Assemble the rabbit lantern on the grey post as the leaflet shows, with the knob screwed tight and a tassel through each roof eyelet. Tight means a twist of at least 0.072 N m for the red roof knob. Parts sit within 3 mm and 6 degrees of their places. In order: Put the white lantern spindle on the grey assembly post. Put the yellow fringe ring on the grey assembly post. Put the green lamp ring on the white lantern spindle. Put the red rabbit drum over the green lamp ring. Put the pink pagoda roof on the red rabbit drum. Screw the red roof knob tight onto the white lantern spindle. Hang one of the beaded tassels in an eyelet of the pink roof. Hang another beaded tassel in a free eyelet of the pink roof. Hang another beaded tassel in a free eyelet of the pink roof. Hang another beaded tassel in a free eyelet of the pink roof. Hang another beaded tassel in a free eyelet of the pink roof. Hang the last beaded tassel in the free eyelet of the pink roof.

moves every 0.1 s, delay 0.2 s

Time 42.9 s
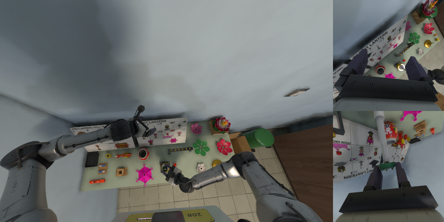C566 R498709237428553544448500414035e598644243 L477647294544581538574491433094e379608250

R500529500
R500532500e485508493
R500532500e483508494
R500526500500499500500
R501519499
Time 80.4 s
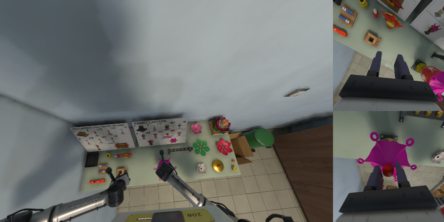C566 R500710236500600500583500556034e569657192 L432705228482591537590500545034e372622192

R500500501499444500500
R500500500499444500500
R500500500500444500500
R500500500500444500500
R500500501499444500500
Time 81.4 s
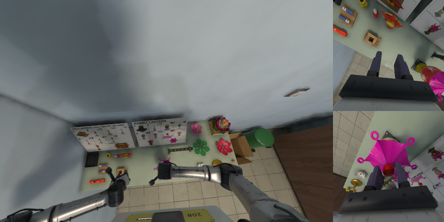C566 R500710236500600500410500544034e581652237 L432705228482591537590500545034e372622192

R500499500499444500500
R499500500499444500500
R499500500500444501500
R500500500500444501500
R500500500499445500500
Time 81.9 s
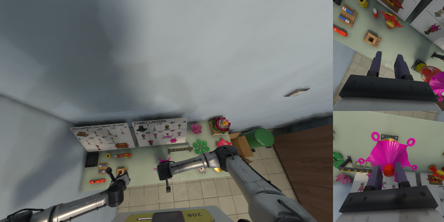C566 R500710236500600500417500444034e576643257 L432705228482591537590500545034e372622192

R500500501500455500500
R500499501500468500486
R501499499500483500500
hold
hold
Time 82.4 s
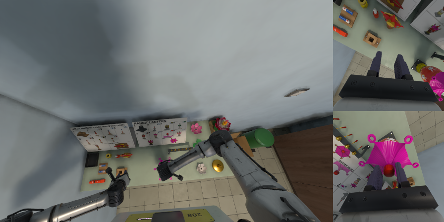C566 R501710236500600500483500401034e569635269 L433705228482591537590500545034e372622192

hold
hold
hold
R500500500499500499494
hold
R499500500500500500500
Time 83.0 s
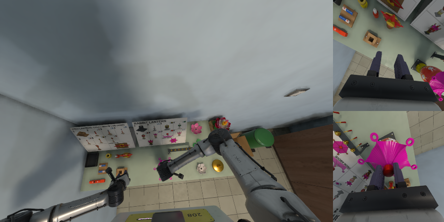C566 R501710236500600500484500401025e569635269 L432705228482591537590500545034e372622192

hold
hold
R500500500500511500500
R500500500500525500500
R500501500500540500500
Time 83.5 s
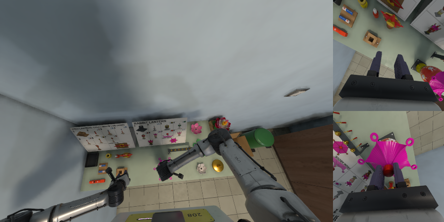C566 R500710236500600500478500402025e570636269 L432705228482591537590500545034e372622192

R500501500500550500500
R500501500500555500500
R500501500500557500500e516520462
R500501500500557500500
R500501500500556500500
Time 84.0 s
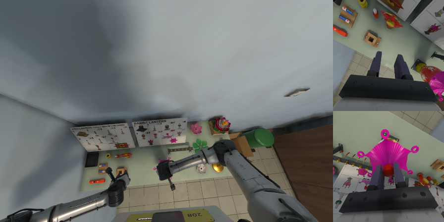C566 R500710236500600499410500456025e578645253 L432704228482591537590500545034e372622192

R500501500500556500500
R500501500500557500500
R500501500501556500500
R500501500501556499500
R500501500500556499500
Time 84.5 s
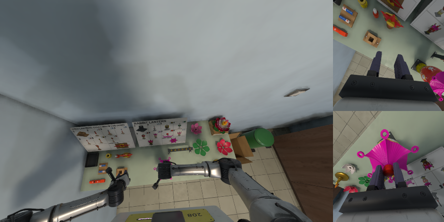C566 R500710236500600499417500556025e581653233 L432705228482591537589500545034e372622192

R500501500500556500500
R500501500500557500500
R500501500500557500500
R500501500500556500500
R500501500500556500500
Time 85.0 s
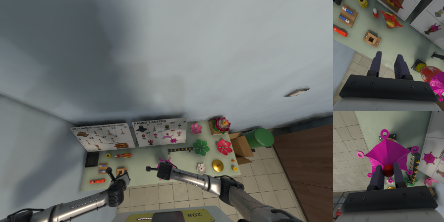C566 R500710236500600500507500600025e578657211 L432705228482591537589500545034e372622192

R500501500500556500500
R500501500500556500500
R499501500500556500500
R499501500500556500500
R499501499500556500500
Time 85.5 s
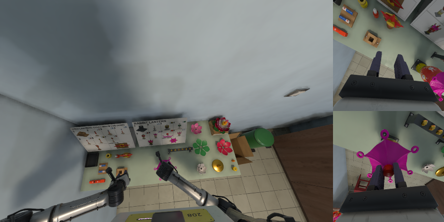C566 R500710236500600500590500544025e566656188 L432705228482591537589500545034e372622192

R500500499500555500500
R500500500500545500500
R500500500500532500515
R500500500500517500509
R499500500500506499500
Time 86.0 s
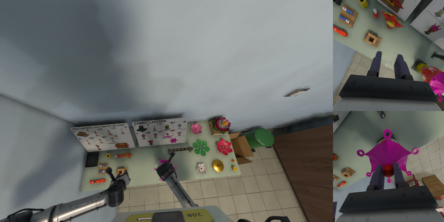C566 R501710236500600499591500460025e550650172 L432705228482591537589500545034e372622192

R499500501
hold
hold
hold
hold
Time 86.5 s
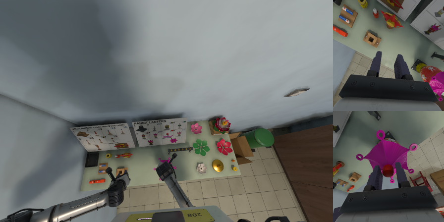C566 R500711236500600499589499455034e549650172 L432705228482591537590500545034e372622192

hold
R500500500500488501500
R500500500500475501500e521509514
R501500501500461500500
R500500500500450500500
R500500500500445500500
R500500500500444500500
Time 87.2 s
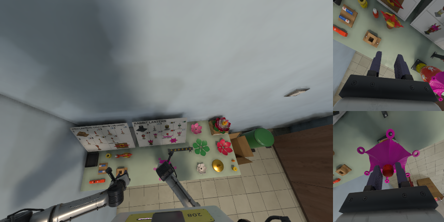C566 R500710236500600500600500497034e560654181 L432705228482591537590500545034e372622192

R500500500500443500500
R500501500499443501500
R500501500499444501500e524502545
R500500501500444500500
R500500501500444500500
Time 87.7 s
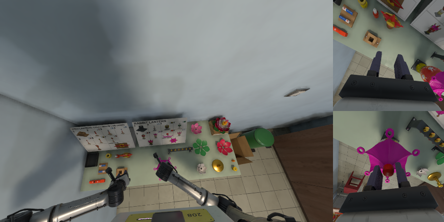C566 R500710236500600500552500585034e574657202 L432705228482591537590500545034e372622192

R500500500499444500500
R500500500499444500500
R499499500500444501500
R499500500500444501500
R500500500499444500500
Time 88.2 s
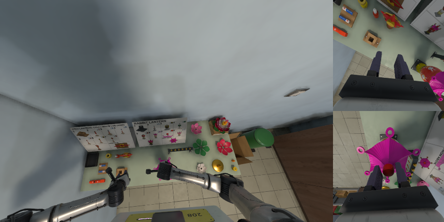C566 R500710236500600500453500588034e581655225 L432705228482591537590500545034e372622192

R500500501499444500500
R500500500500444500500
R500500500500444500500
R499499500499443500500
R499499501499443500500
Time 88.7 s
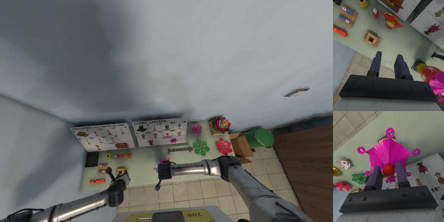C566 R501711236500600500400500503034e580648246 L432705228482591537590500545034e372622192

R499500500500444501500
R500500499500444501500
R500499500499446500500
R500499501499456500500
R500500500500468500486
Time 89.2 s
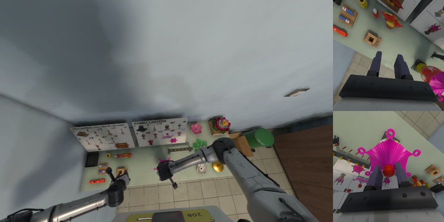C566 R500710236500600500447500415034e572638265 L432705228482591537590500545034e372622192

R500500499500483500500
hold
hold
R501500500500500500500
hold
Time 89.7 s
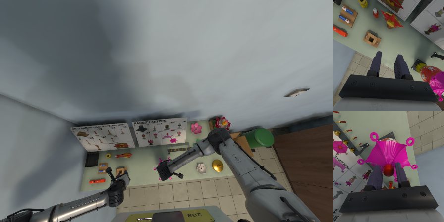C566 R500710236500600500484500401027e569635270 L432705228482591537590500545034e372622192

hold
R500501500500500500494
Re501502497
hold
hold
R500500500500512500500
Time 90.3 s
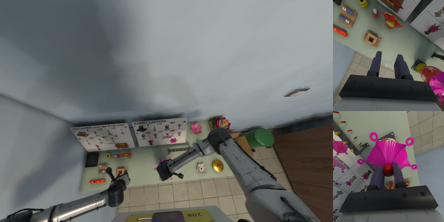C566 R500710236500600500485500401025e569635269 L432705228482591537590500545034e372622192

R500500500500525500500
R500500500500540500500
R500500500500550500500
R500501500500555500500
R500501500500556500500
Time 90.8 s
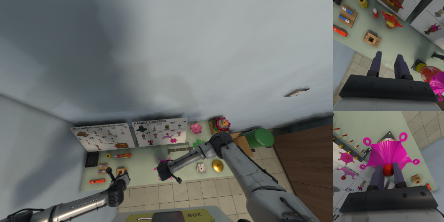C566 R500710236500600500444500417025e575641261 L432705228482591537590500545034e372622192

R500500500500557500500
R500501500500557500500
R500501500500556500500e507517459
R500501500500556500500
R500501499500556500500
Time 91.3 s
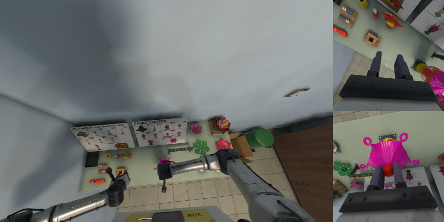C566 R500710236500600500400500507025e581650241 L432705228482591537590500545034e372622192

R500501500500556500500
R500501500500556499500
R500501500500557499500
R499501500500556500500
R499501499500556500500
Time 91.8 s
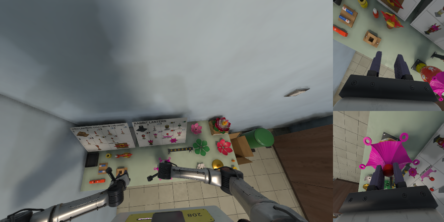C566 R500710236500600500456500590025e580656220 L432705228482591537589500545034e372622192

R499501500500556500500
R499501500500557500500
R499500500500557500500
R499500500500556500500
R499500500500556500500
